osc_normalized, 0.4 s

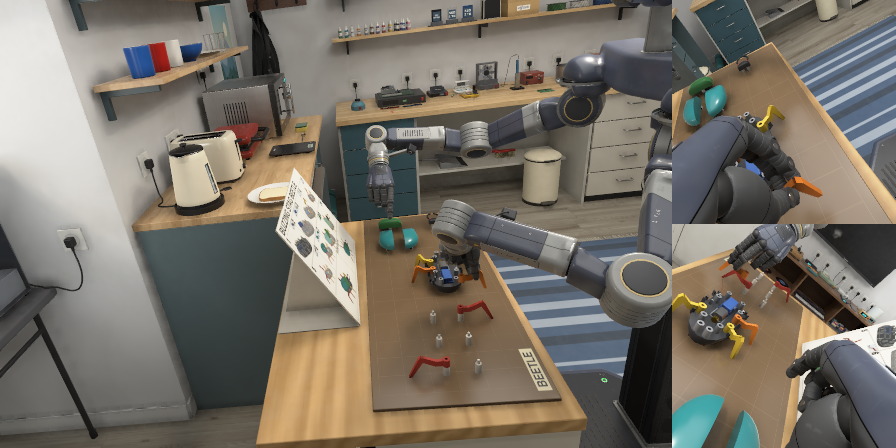R 598 -202 941, 0 25 -97, 0 97 25, 62, tips 15 -6 124, 15 99 125, 6 44 74, -10 40 66, -22 39 59. L 428 113 912, -26 -5 -96, 0 100 -5, 0, tips 15 -40 124, 23 -55 125, 6 -55 126, -10 -42 56, -22 -42 51. Base. Camera 643 1006 1480, 8 -90 -42, -99 -4 -12

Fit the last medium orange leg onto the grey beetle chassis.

[0.000, -0.002, 0.000, 0.000, 0.000, 0.000, -0.30, 0.000, 0.000, 0.000, 0.000, 0.000, 0.000, 0.000, 0.000, 0.000, 0.000, 0.000, 0.000, 0.000, 0.000, 0.000, -0.039, -0.539, -0.018, -0.026, 0.003, -0.006, 1.00, 0.000, 0.000, 0.000, 0.000, 0.000, 0.000, 0.000, 0.000, 0.000, 0.000, 0.000, 0.000, 0.000, 0.000, 0.000, 0.000, 0.000, 0.000]
